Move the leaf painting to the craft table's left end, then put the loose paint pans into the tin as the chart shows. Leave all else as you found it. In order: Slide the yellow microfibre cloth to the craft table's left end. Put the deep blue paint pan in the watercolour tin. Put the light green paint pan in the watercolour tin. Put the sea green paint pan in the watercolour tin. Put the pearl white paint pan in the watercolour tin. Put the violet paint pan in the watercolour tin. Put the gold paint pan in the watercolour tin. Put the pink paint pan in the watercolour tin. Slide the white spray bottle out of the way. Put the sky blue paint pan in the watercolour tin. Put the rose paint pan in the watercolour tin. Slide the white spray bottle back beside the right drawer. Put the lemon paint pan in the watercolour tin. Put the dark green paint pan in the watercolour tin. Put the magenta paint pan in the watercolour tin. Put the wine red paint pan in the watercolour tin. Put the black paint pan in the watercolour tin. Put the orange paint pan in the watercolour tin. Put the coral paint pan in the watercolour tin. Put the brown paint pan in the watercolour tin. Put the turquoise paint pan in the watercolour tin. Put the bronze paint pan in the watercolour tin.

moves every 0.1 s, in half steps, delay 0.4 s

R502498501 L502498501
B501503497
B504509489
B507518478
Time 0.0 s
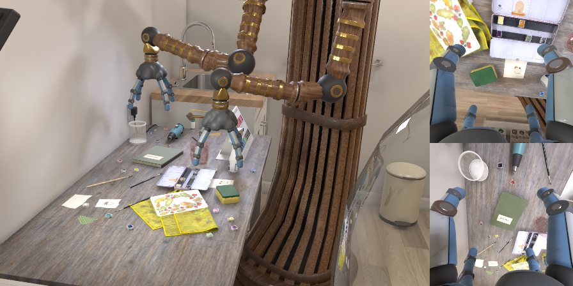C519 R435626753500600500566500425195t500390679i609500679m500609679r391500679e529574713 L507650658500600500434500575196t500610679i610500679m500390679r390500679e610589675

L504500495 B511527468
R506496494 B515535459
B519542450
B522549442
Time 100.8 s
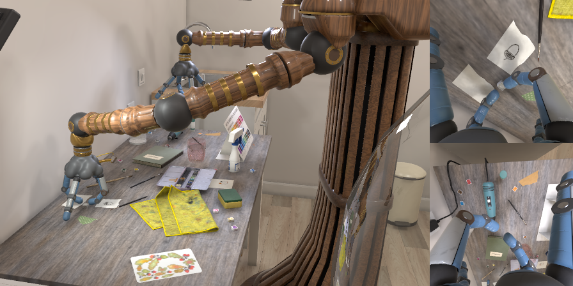C519 R468633810500600500551500414020t500480663i644500660m500520663r354500657e573560810 L393683617500600496599500484020t500520663i646500657m500480663r354500657e474584560

Lt500497500m500502500
Lt500495500m500505500
Lt500495500
Lt500495500m500505500
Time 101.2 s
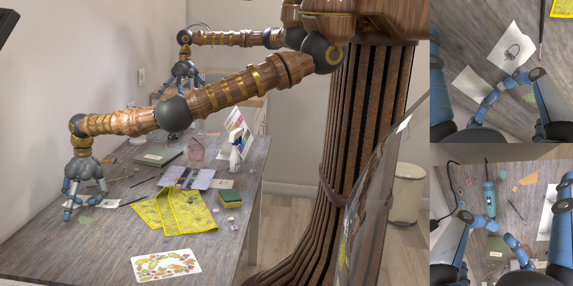C519 R468633810500600500551500414020t500480663i644500660m500520663r354500657e573560810 L393684617499600497599500484020t500520663i646500657m500480663r354500657e475584560

Lt500495500m500505500
Lt500495500m500505500
Lt500499498i499500501m500503498r502500502
Li496500504r505500504
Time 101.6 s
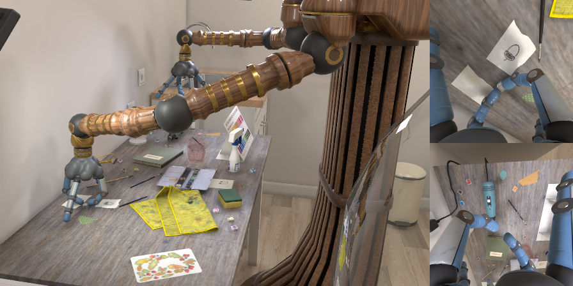C519 R468633810500600500551500414020t500480663i644500660m500520663r354500657e573560810 L393684617499600497599500484014t500516663i646500657m500483663r354500657e475585560

Lt500499497i494500505m500503496
Li494500505m500502497r504500503
Lr504500503
Li497500502r504500503
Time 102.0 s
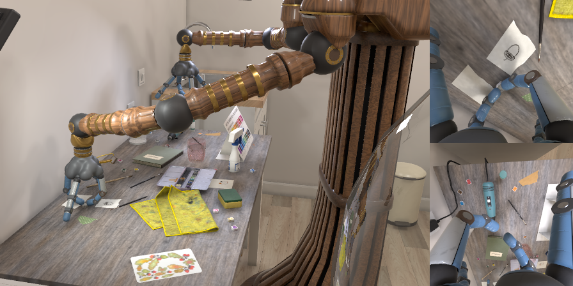C519 R468633810500600500551500414020t500480663i644500660m500520663r354500657e573560810 L393684617499600497599500484009t500513665i646500658m500485665r354500657e475584560

hold
L502496499
L502486499
L504474500
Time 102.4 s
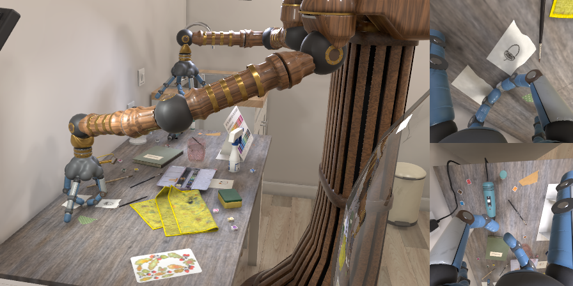C519 R468633810500600500551500414020t500480663i644500660m500520663r354500657e573560810 L393684617499600497599500484010t500514663i640500663m500485663r360500662e475585560

L518454505500510500500
L535440515501522497500
L562442532500538496500e499476472
L588454546500552496500e499478472
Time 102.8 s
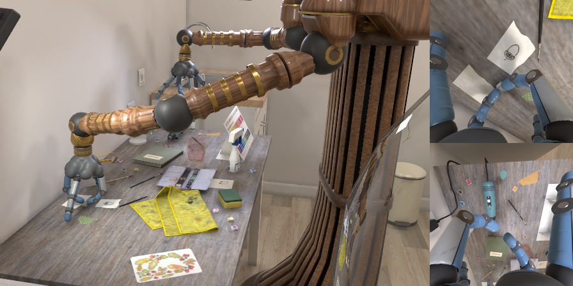C519 R468633810500600500551500414020t500480663i644500660m500520663r354500657e573560810 L393682617499600497599500484010t500514663i637500665m500485663r363500664e475584559

L602472553499562494500e501488482
L605486554499566492500e500496496
L604496553498568490500e499500507
L600500552499568492500e496500515
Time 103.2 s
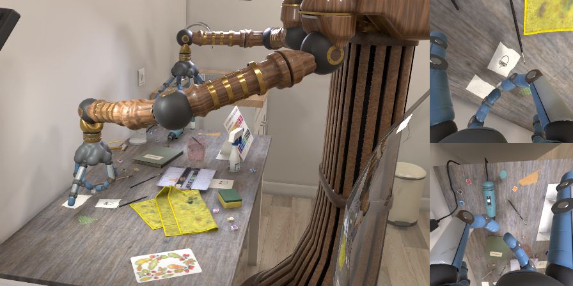C519 R468633810500600500551500414020t500480663i644500660m500520663r354500657e573560810 L403671622500600497593499463010t500514663i637500665m500485663r363500664e475580552

L600500552499568492500e492496521
L602500553497568493500e489494529
L605502554495568493500e488496538
L608504557495566493500e488498547
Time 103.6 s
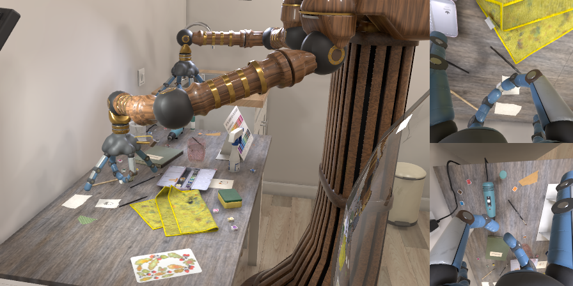C519 R468633810500600500551500414020t500480663i644500660m500520663r354500657e573560810 L425668634502600495563495422010t500514663i637500665m500485663r363500664e475578548

L603514555496558495500e489502551
L593524548497548497500e492510552
L571530537498534496500e497516543
L547530523498520496500
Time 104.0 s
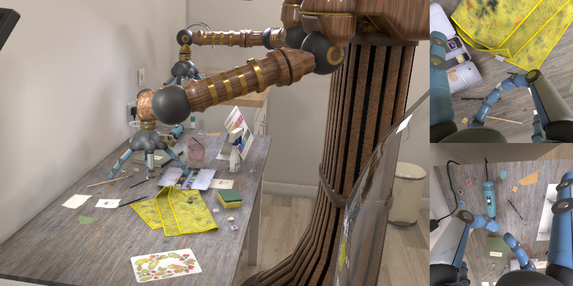C519 R468633810500600500551500414020t500480663i644500660m500520663r354500657e573560810 L445669644502600491522491403010t500514663i637500665m500485663r363500664e473576553

L524518509499510498500
L510504502
hold
hold
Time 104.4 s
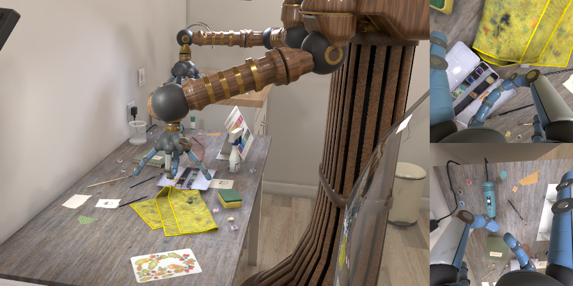C519 R468633810500600500551500414020t500480663i644500660m500520663r354500657e572560810 L465674655500599488484488402010t500514663i637500665m500485663r363500664e472578562

hold
hold
hold
L512512497481498502500
L518522496464498503500
